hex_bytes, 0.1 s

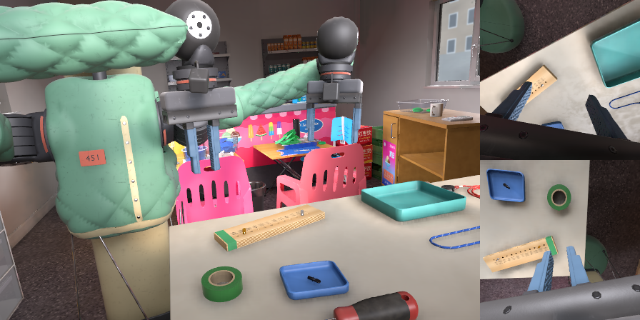R -68 122 510, 0 100 0, -92 0 -40, 22. L 195 128 700, -9 99 -9, 89 4 -45, 84. Camera 301, -2 23 97, 100 8 0

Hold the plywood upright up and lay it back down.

7B778D83D7F87F57E6CBB7B07C38AB8177E88D33C8
